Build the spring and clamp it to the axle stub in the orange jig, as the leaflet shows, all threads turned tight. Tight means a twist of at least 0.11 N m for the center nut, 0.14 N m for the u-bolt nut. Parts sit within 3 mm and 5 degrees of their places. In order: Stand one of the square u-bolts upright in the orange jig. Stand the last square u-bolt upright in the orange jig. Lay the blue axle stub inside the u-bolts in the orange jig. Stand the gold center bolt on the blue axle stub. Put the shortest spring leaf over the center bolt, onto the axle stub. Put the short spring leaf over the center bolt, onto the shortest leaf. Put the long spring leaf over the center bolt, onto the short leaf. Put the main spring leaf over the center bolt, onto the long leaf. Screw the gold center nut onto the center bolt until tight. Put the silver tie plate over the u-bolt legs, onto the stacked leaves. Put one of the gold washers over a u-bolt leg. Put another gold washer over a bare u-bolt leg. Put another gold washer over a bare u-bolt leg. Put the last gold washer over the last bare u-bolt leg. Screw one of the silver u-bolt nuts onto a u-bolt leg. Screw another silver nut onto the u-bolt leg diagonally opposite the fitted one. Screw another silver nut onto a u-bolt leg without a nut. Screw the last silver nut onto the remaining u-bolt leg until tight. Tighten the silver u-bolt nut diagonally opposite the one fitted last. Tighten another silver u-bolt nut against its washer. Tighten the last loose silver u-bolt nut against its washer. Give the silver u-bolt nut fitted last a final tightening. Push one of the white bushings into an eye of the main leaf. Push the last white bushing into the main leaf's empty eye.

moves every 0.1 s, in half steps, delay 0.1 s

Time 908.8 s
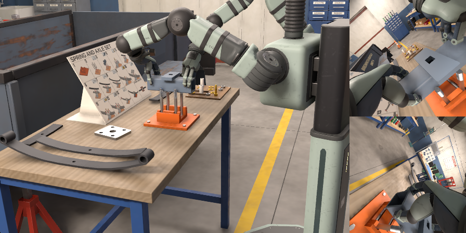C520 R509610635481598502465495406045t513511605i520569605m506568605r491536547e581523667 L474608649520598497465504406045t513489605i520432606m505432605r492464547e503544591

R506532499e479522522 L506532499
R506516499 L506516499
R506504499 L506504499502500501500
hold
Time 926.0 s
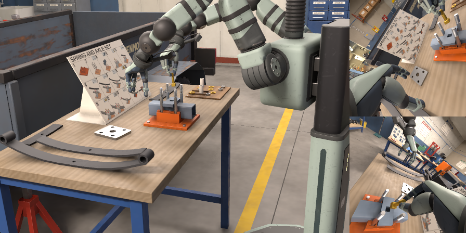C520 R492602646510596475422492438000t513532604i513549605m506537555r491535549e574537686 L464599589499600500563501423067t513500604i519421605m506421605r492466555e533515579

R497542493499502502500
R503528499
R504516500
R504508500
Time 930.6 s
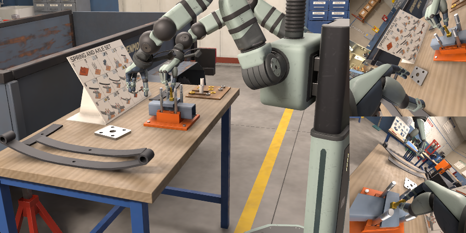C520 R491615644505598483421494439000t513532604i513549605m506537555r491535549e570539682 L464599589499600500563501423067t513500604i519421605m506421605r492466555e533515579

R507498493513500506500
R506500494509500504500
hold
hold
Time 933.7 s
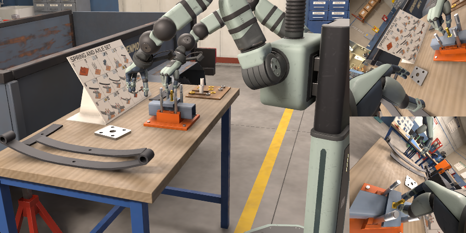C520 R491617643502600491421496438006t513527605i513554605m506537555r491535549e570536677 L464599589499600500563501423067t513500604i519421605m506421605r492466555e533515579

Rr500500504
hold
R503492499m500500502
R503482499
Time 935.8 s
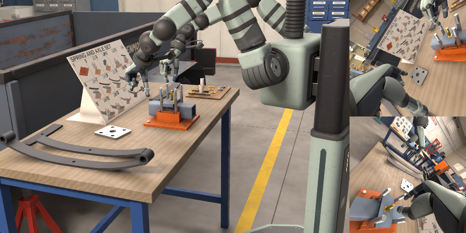C520 R491606643502600491421496438010t512523605i512556606m506536562r491534555e574532677 L464599589499600500563501423059t513510603i513414605m505463567r492466555e533515579

Lm500500497
hold
hold
R516498513502504501500 L491506511500496500500t500492501i499503500
R529496528502510501500 L474518521500492500500t500489498i499507497
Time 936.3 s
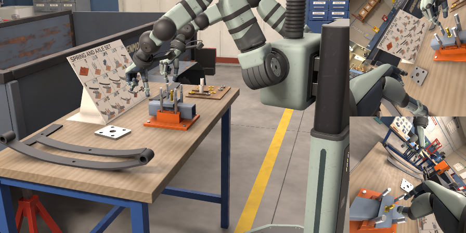C520 R491606643502600491421496438010t512523605i512556606m506536562r491534555e574532677 L464599589499600500563501423058t513510603i513415605m505464563r492466555e533515579

R542494549502514501500 L455530537499488502500t500487492i500509492
R555496566500518500500e551472535 L439540546499482502500t500490490i500508489
R566496578500522500500e562470540 L428548556502478501500t500497494i500502493
R573494583503524499500e568468534 L423552560502478501500t500497495i500502495
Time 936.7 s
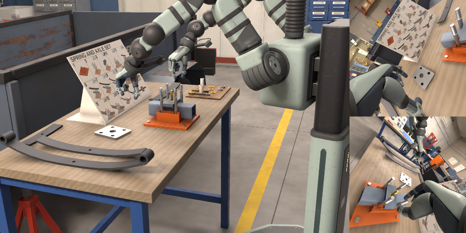C520 R501605655501600492415496448010t512523605i512556606m506536562r491534555e582527681 L453607598499600499571500430037t513495596i513427597m505464563r492466555e526520584

R575492584503524499500 L421554561501476503500t500495499i500504500m500500499
R575494584503526499500 L421554561501476503500t500498498i500501499
R574494585503526499500 L419554562501476503500t500498500i500502500
R575494586503524499500 L419554562501476503500t500495500i501506499m500500498r500500498
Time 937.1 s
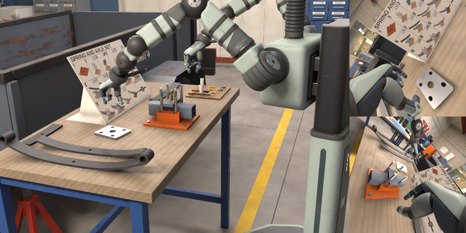C520 R516604673500600494407497465010t512523605i512556606m506536562r491534555e598520688 L435618611498600500582501443033t513492594i513429596m505463562r492466555e514531592

R574494585501524498500 L421552561501476503500t500490499i501510498m500500497
R574494585501526498500 L424550558501478503500t500501500i500499500m500500501r500500501
R574494585503526499500 L435542549501482503500t500501500i500499500m500500501r500500501
R573494583503524499500 L447534537501484503500t500507499i499493499m500500502r500500502
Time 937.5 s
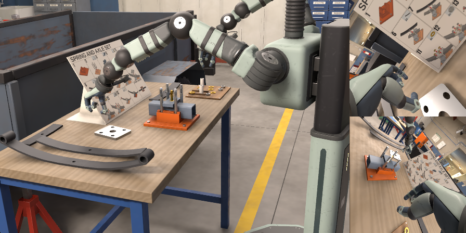C520 R531603691499600495402498482010t512523605i512556606m506536562r491534555e614517692 L418630624498600500590502457026t513487594i513434595m505464561r492466554e504548599

R571494579501522498500 L464522527502488501500m500500501
R566496575501522498500e565518528 L479514518502492501500
R558498568501522498500e586556570 L490506508
R554498561501518498500e591588594
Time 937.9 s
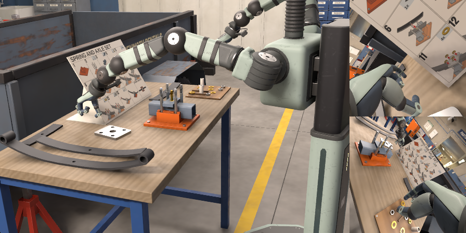C520 R545602708499600496400499499010t512523605i512556606m506536562r491534555e630518696 L411634629497600501593503465034t513492593i513429594m505464562r492466556e499561600

R550496559501516498500e579596584
R556496565504520498500e565600568 L503498499
R564496574502524497500e559606557
R570494580502524497500e549600541
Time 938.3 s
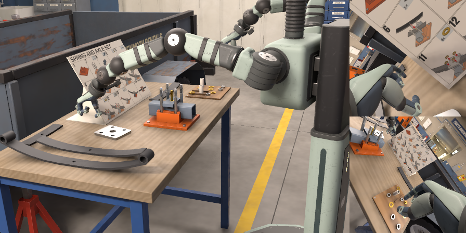C520 R555602720499600498401499511010t512523605i512556606m506536562r491534555e648538713 L411634630497600501593503464034t513493593i513429593m505464562r492466556e499562600

R570496580501524498500e539586528
R562496571501522498500e527566517
R550496559502518497500e514546511
R536498540502514497500e505530508
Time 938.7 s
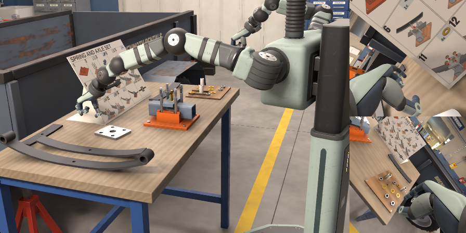C520 R570601738499600498404500529010t512523605i512556606m506536562r491534555e658558720 L411634630497600501593503464034t513493593i513429593m505464562r492466556e499562600

R524496525501510498500e502516504
R515498514e499506502
Re497500501
R501498498
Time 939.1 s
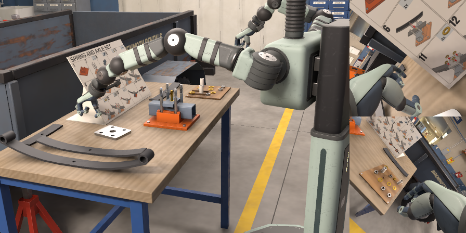C520 R574601744500600499406500534010t512523605i512556606m506536562r491534555e659564721 L411635630497600501593503464034t513493593i513429593m505464562r492466556e499562600

hold
hold
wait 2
R499498494
hold
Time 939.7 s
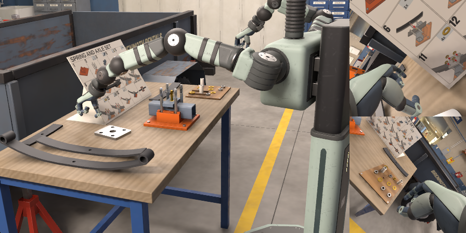C520 R574601744500600499406501534010t512523605i512556606m506536562r491534555e659564721 L411634630497600501593503464034t513493593i513429593m505464562r492466556e499562600

hold
hold
B501502500
B506509500
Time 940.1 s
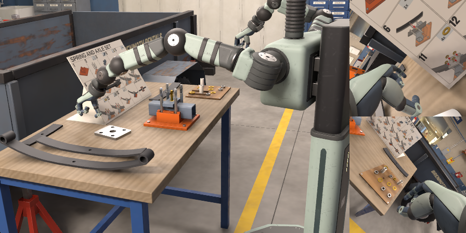C520 R574601743500600499406500534010t512523605i512556606m506536562r491534555e659563721 L411634630497600501593503464034t513493593i513429593m505464562r492466556e499562600

B514520499
B522532499
B528542499
B532547499
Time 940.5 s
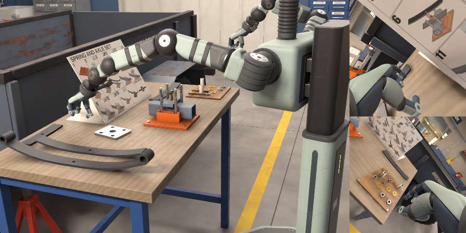C520 R564601739500600499406500534010t512523605i512556606m506536562r491534555e651563718 L400634626497600501593503464034t513493593i513429593m505464562r492466556e490563597

L499500497500500500500 B533549499
B531546499
B527540499
B521530499
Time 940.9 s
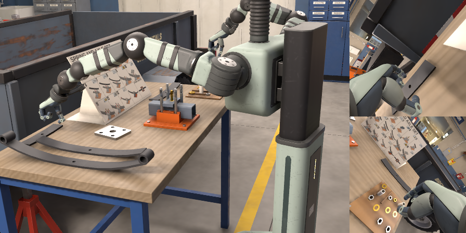C520 R542601731500600499406501535010t512523605i512556606m506536562r491534555e628563709 L379635619497600501593503464034t513493593i513429593m505464562r492466556e467562589

L507494500 B513519499
hold
hold
hold
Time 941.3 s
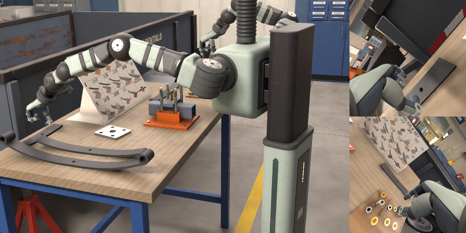C520 R532601728500600499406501535010t512523605i512556606m506536562r491534555e618564705 L368635615497600501593503464034t513493593i513429593m505464562r492466556e457561586

hold
hold
hold
hold
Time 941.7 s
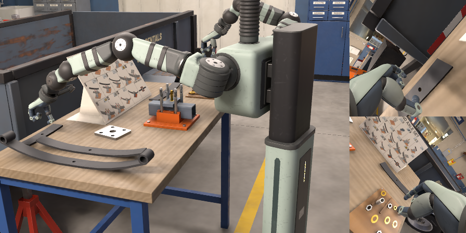C520 R533601728500600499406501535010t512523605i512556606m506536562r491534555e619563705 L369635616497600501593503464034t513493593i513429593m505464562r492466556e457562586

hold
hold
hold
L500510496
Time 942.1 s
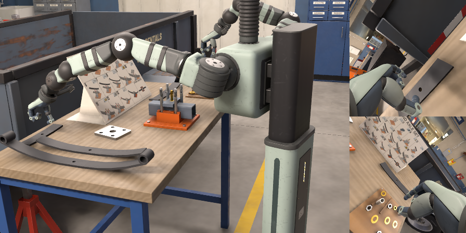C520 R533601728500600499406500535010t512523605i512556606m506536562r491534555e619563705 L369634616497600501593503464034t513493593i513429593m505464562r492466556e457562586

L500522493
L502522494
L502516497
L501508498
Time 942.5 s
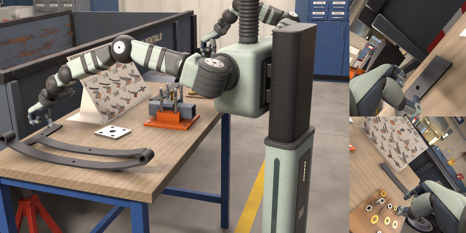C520 R533601728500600499406501535010t512523605i512556606m506536562r491534555e618563705 L369638615497600501593503464034t513493593i513429593m505464562r492466556e457564585

L501504498
hold
hold
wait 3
L501510498
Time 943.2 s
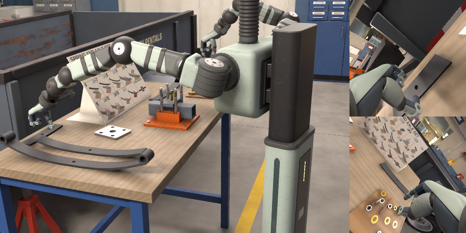C520 R533601728500600499406500535010t512523605i512556606m506536562r491534555e618563705 L369639615497600501593503464034t513493593i513429593m505464562r492466556e456565586

L501522498500498500500
L502530497
L501528498
L501522498
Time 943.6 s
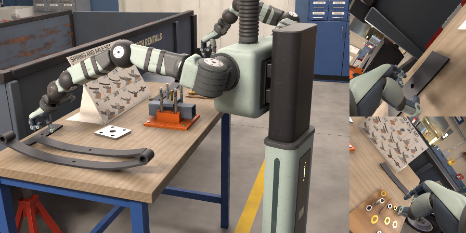C520 R533601728500600499406500535010t512523605i512556606m506536562r491534555e618563705 L369644615497600500594503465034t513493593i513429593m505464562r492466556e456568586

L502514497
hold
hold
hold
Lt501501500
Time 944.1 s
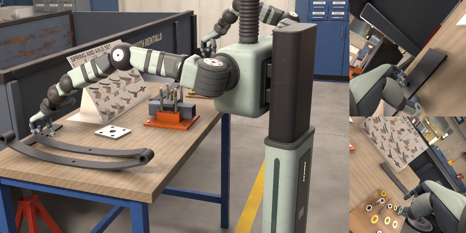C520 R533601728500600499406500535010t512523605i512556606m506536562r491534555e619563705 L369647615497600500593503465034t514493592i513429593m505464562r492466556e455570586

hold
L501500498
Lt499496498i500503498
Lt500494498i501505498
hold
Lt500496499i500504499
Lt500495500i499498500
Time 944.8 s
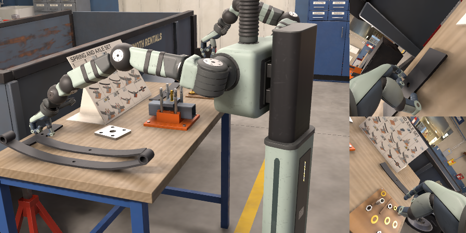C520 R533601728500600499406501535010t512523605i512556606m506536562r491534555e618563705 L369647615497600500593503465028t513488591i513432592m505464562r492466556e455570586

hold
Lt500498500i501504499
Lt501492498i502512497m500500498r500500498
Lt501485496i503519494m500500497
Lt501484496r500500497
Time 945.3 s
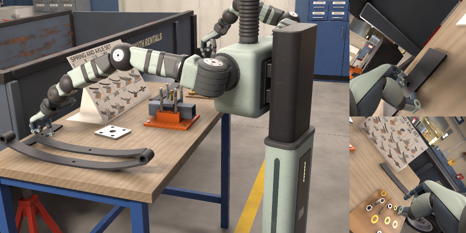C520 R533601728500600499406500535010t512523605i512556606m506536562r491534555e619563705 L369647615497600501593503465024t513485591i513434591m505464562r492466555e455570586

Lt502482495i503517494m500500497
L502498497i503518494m500500497r500500498
L502496497t502482494r500500498
L501492498m500500497r500500498
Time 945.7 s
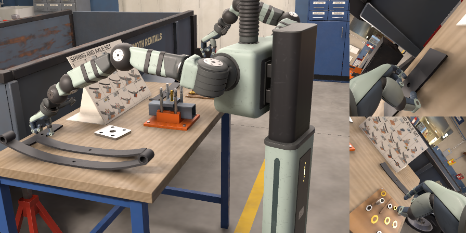C520 R533601728500600499406500535010t512523605i512556606m506536562r491534555e618563705 L369647615497600500594503465024t514485591i514434591m505463558r492466552e455570586

L501488498
L501482498t501482493i502519493m500500498r500500498
L503478499m500500498r500500498
L503476499
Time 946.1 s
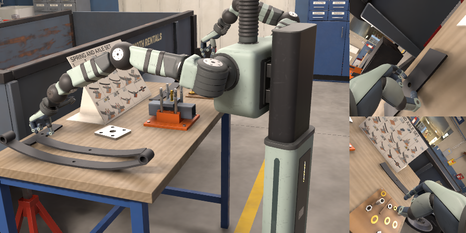C520 R533601728500600499406501535010t512523605i512556606m506536562r491534555e619563705 L369646615497600500594503465023t515484592i514434592m505463555r492466550e456569586

L503480499
L501486498m500499499r500499499
hold
hold
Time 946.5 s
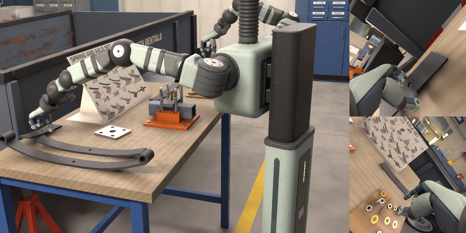C520 R533601728500600499406501535010t512523605i512556606m506536562r491534555e619563705 L369643615497600500593503465023t515484592i513434592m505463554r492466549e456567586

hold
L504486498t500482493r500499499
L504480498
L503478499
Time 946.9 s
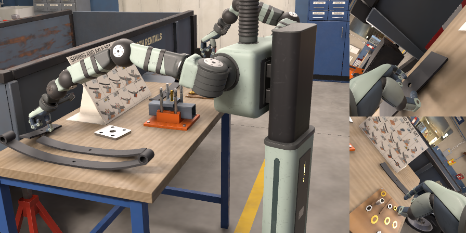C520 R533601728500600499406501535010t512523605i512556606m506536562r491534555e619563705 L369642615497600500594503465024t515484592i513434592m505462553r492465548e456566586

L503482499
L501486498
L501488498
hold
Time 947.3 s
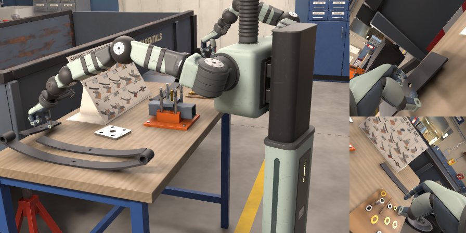C520 R533601728500600499406501535010t512523605i512556606m506536562r491534555e619563705 L369639615497600500593503465024t514484592i513434592m505462553r492464547e457564586

hold
hold
hold
hold
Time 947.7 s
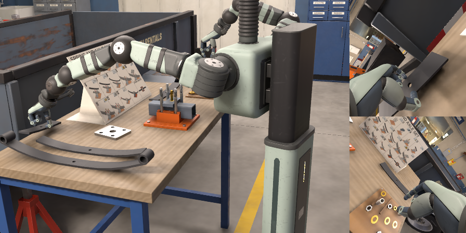C520 R533601728500600499406501535010t512523605i512556606m506536562r491534555e619563705 L369639615497600500593503465024t514484592i513434592m505462553r492464547e457564586

L504484498
L504472498
L504466498
L504468498
